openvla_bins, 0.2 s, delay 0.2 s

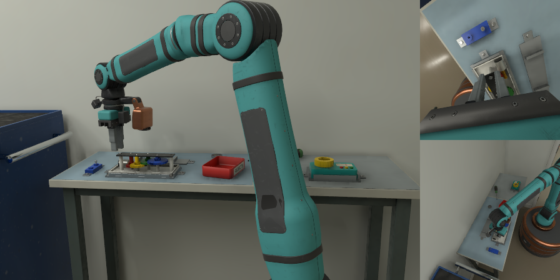R -299 19 1270, 3 97 22, 37 -22 90, 21. Camera 379, -2 -98 -22

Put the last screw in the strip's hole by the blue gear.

124 127 130 127 100 122 50
